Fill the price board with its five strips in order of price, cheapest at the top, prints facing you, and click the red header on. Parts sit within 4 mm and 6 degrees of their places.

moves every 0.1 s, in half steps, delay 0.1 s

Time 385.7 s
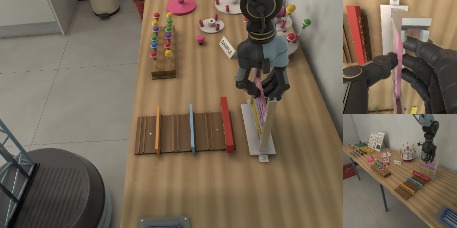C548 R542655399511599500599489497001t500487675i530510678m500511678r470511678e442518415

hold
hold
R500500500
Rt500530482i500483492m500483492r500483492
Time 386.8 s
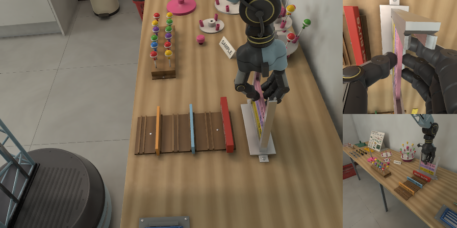C548 R542656399511599500599489497006t500484676i530513678m500513678r470513678e442518415

R490450500t500497499
R459446500500498500500t500498500i500503500m500502500r500502500e476434511
R423468502
R401494503m500501501
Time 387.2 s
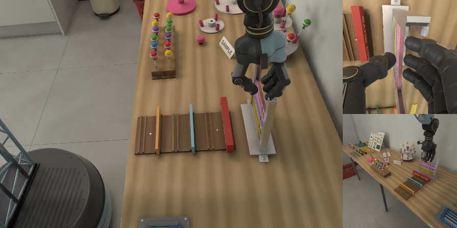C548 R539648399512599500599488498012t500481675i530516677m500517677r470517677e440511416

R393510502
R390522500
R393526502499500504500
R394528502
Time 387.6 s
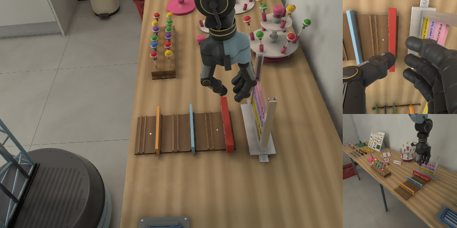C548 R516650399512599500599488498014t500481675i530517678m500518678r470517678e431494416

R395528504
R394528502
R393528502
R394528502501500504500
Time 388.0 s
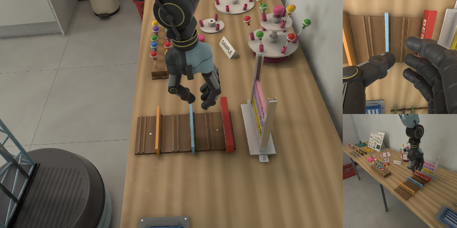C548 R497655400511599500599489498014t500481675i530517678m500518678r470517678e428489415

R396530501
R406538499
R419548503
R447550502
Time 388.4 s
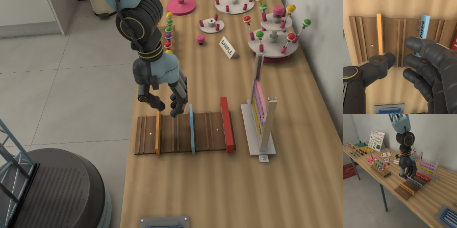C548 R476661400510600500600490498014t500481675i530517678m500518678r470517678e426486410

R476544503
R494526499
R498510498
hold
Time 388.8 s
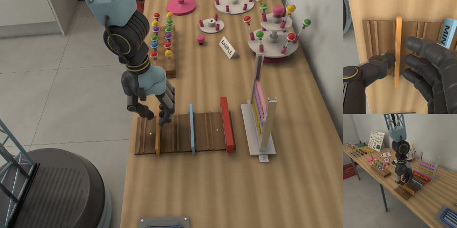C548 R469670401509600500600491498014t500481675i530517678m500518678r470517678e429491407

hold
hold
R500520498
R499540496
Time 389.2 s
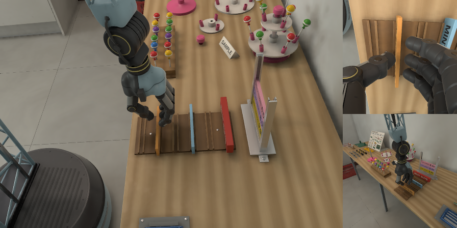C548 R469670401509600500600491498014t500481675i530517678m500518678r470517678e429491407

R499548496
R502538498
R498520500
R500508500
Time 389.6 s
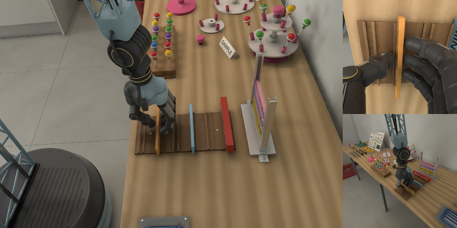C548 R469679400509600500600491498014t500481675i530517678m500518678r470517678e433497405

hold
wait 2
Rt500502501i500497500m500496500r500497500
Rt500504501i500496500m500495500r500495500
Ri500495500m500494500
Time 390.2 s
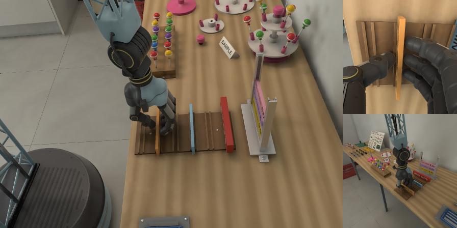C548 R469679400509600500600491498011t500481676i530516678m500516678r470516678e433498405

Rt500505500i500495500m500494500r500495500
Rt500506500i500495500m500494500r500495500
Rt500501499i500499500m500499499r500499500
R498500500t500516493i500493497m500491496r500492497
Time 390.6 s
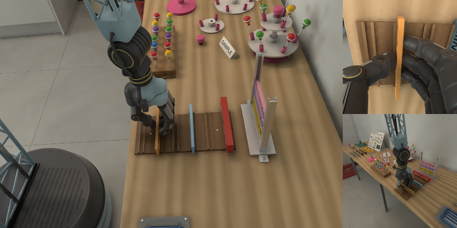C548 R469679400509600500600491498004t500484677i530512679m500512679r470512679e433498405

Rt500531482i500485492m500483491r500484492
Rt500541472i500478489m500477488r500478488
Rt500540474r500478489
R500484500m500477489
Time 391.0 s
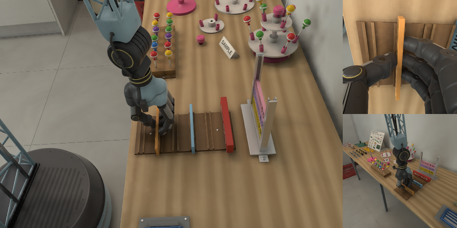C548 R469679400509600500600491498001t500487675i530511677m500511678r470511678e433498405

R500456500
R504424499
R514404499
R537402501
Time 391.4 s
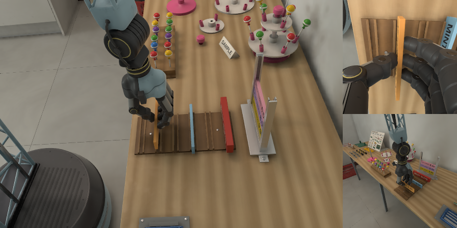C548 R470669400510600500600490498001t500487675i530511677m500511678r470511678e430492406

R563416500
R583428498
R591436499e495490536
R593438499
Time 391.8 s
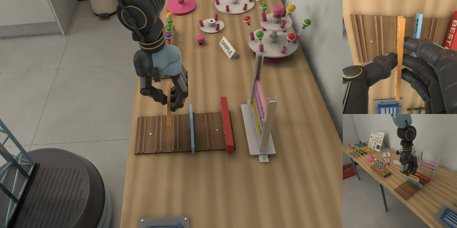C548 R483652400509600500600491498001t500487675i530511677m500511678r470511678e423482411

R594438501
R593438499
R591438499
R591438499
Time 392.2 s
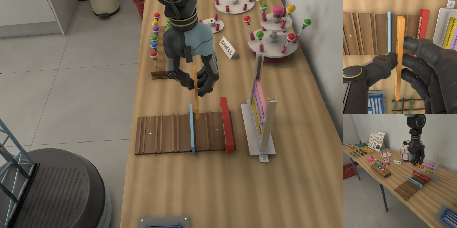C548 R501640400509600500600491498001t500487675i530511677m500511678r470511678e423482417

R594438501
R594438501
R593440499
R595452498502500500500
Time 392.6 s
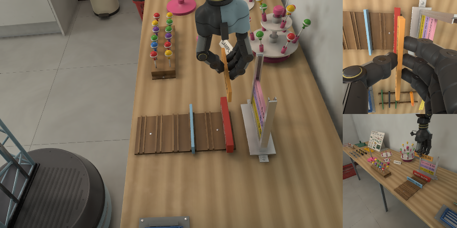C548 R520627400509600500600491498001t500487675i530511677m500511678r470511678e425485418

R599470495506500499500
R587490496508500499500
R566502496508500499500
R540504498506500499500
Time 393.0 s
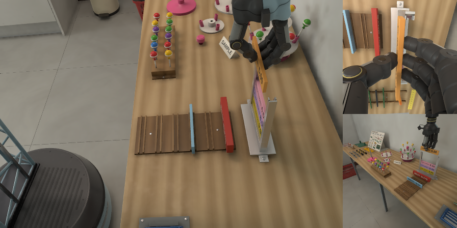C548 R538622399508600503600492498001t500487675i530511677m500511678r470511678e432495415

R518504501504500497500
hold
hold
hold
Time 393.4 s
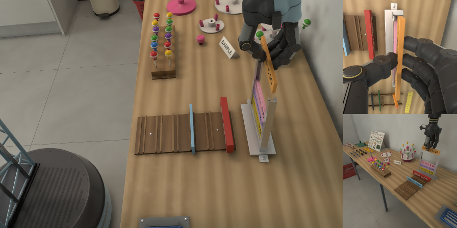C548 R542622399509599505600491498001t500487675i530511677m500511678r470511678e435500413

R500510498
R497522496
R497528496
R498524498
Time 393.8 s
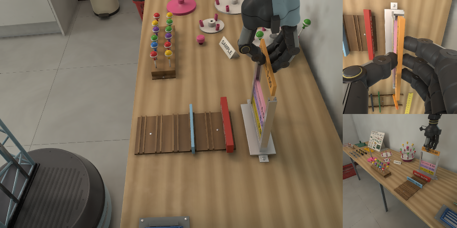C548 R542625399509599505600491498001t500487675i530511677m500511678r470511678e435501412

R500520498
R499518496
R500522498496500501500
R500528502494500501500
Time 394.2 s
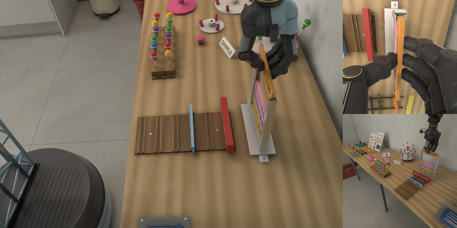C548 R542629398509599505600491498001t500487675i530511677m500511678r470511678e436503412

R499544504492500501500
R498556502492500500500
R498564502
R498562502
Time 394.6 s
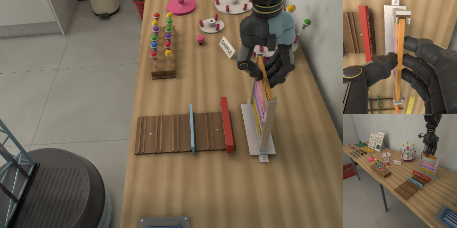C548 R542639399509600500600491498001t500487675i530511677m500511678r470511678e438508415

R500550500t500538476i500478489r500477489e513534506
R500532498
R498512500
hold
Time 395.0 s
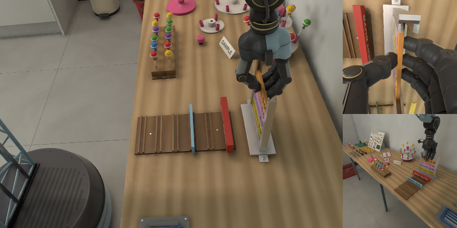C548 R542648399509600500600491498001t500487675i530511677m500511678r470511678e441514416

hold
R500502500t500521490i500488495m500488495r500488495
Rt500499500i500499500m500499500r500499500
Ri500501500m500501500r500501500
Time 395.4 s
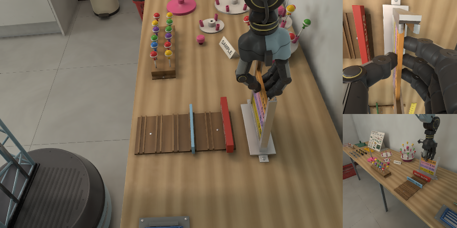C548 R542648399509600500600491498002t500486675i530511677m500511678r470511678e441514416

hold
Rt500500499i500501499m500501499r500501499
R498496500
R498472498t500497500i500503500m500503500r500503500
R490448500t500497500i500503500m500503500r500503500
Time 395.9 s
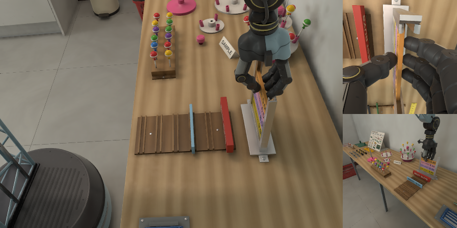C548 R542647399509600500600491498007t500484675i530514677m500514678r470514678e441514416

R455448500i500503500m500503500r500503500
R419474503
R399508503
R397532503
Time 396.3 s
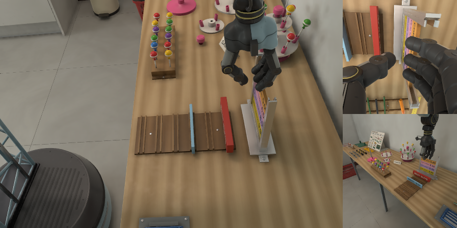C548 R531640399510600500600490498012t500481675i530517678m500517678r470517678e436502417

R399554503
R403562502
R405564502
R409566501
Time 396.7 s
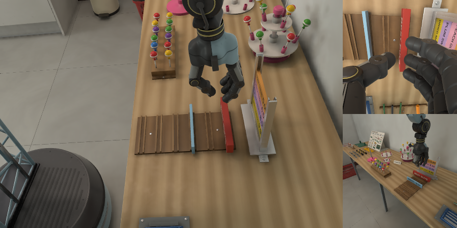C548 R511650400510600500600490498013t500481675i530517678m500517678r470517678e431494416

R419570503
R431574501
R456566502
R478552500
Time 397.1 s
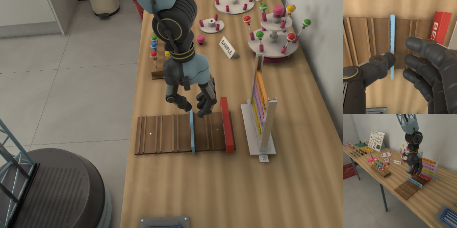C548 R495665400509600500600491498013t500481675i530517678m500517678r470517678e432495414

R496526499
R500510500
hold
hold
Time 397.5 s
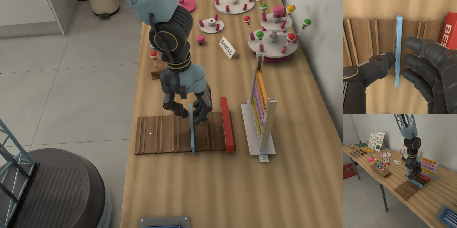C548 R494670400509600500600491498013t500481675i530517678m500517678r470517678e434499412

hold
R502520498
R501540496
R499550496
R500540500
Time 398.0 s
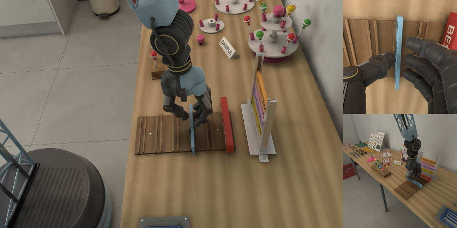C548 R494673400509600500600491498013t500481675i530517678m500517678r470517678e436502412

R500522500
R500508500
hold
hold
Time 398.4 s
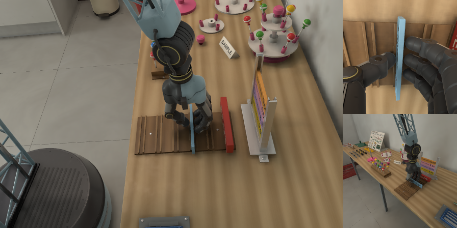C548 R494679400509600500600491498013t500481675i530517678m500517678r470517678e438507411

hold
Rt500502500i500498500m500497500r500497500
Rt500504500i500496500m500495500r500496500
hold
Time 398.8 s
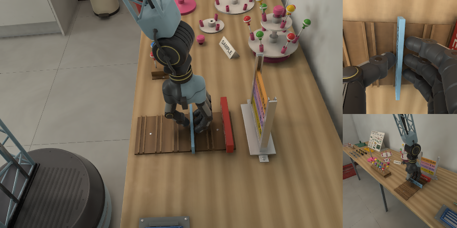C548 R494679400509600500600491498011t500482675i530516678m500516678r470516678e438507411

Rt500504500i500496500m500495500r500496500
Rt500501500i500496500m500495500r500496500
Rt500499500m500500499r500496500
Rt500507497i500498499m500496498r500497499
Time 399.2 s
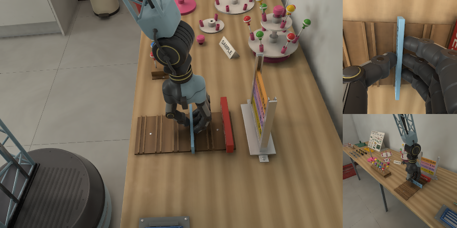C548 R494679400509600500600491498005t500483676i530512678m500512678r470512678e438506411

Rt500523489i500491496m500488495r500490496
Rt500537478i500483491m500480491r500482491
Rt500539475i500480490m500478490r500479489
R500482500i500479490m500477489
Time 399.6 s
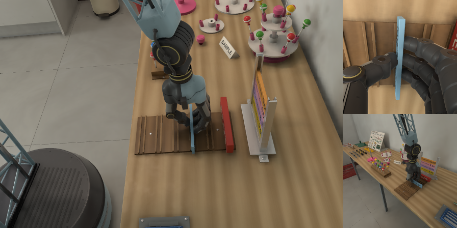C548 R494679400509600500600491498001t500487675i530511677m500511678r470511678e438507411

R500452500r500479489
R504420499t500537476
R510400500
R529396501e466438527
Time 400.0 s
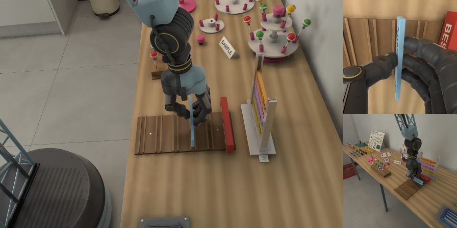C548 R495668400509600500600491498001t500487674i530511677m500511677r470511677e435500412

R551400501e475456529
R569408499e484472523
R575412498
R577414498
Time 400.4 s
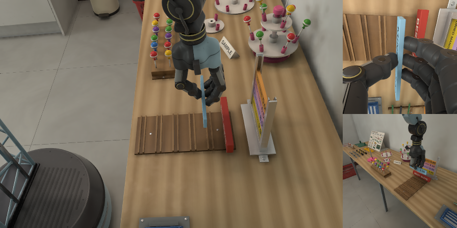C548 R505648400509600500600491498001t500487674i530511677m500511677r470511677e429490416

R577412500
R577414500
R577414500
R581428497502500500500
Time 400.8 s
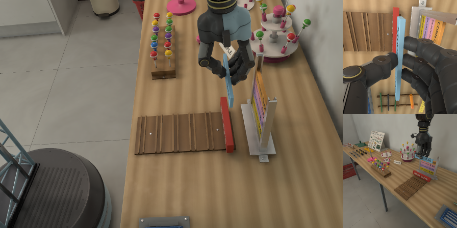C548 R521631399509600500600491498001t500487674i530511677m500511677r470511677e428488418

R591448497506500499500
R587474496508500499500
R569494497508500499500
R542502498506500499500
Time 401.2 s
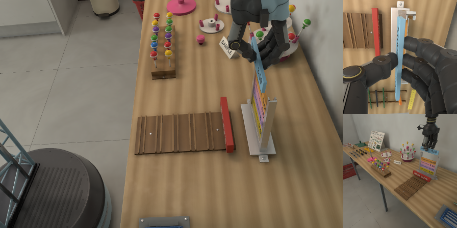C548 R538621399509600503600491498001t500487674i530511677m500511677r470511677e432494415

hold
R504502499
hold
hold
